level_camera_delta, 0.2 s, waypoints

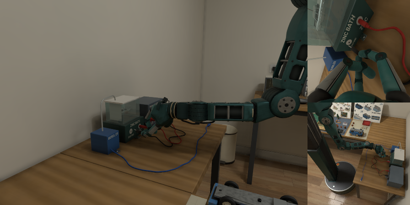R -40 303 786, -63 70 34, 62 72 -33, 15, tips 0 29 104, 7 4 149, -8 5 149. Base. Camera 354, 0 23 97, 100 1 0

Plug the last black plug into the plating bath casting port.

R499500501498501496485t500500501i493497496m507496496
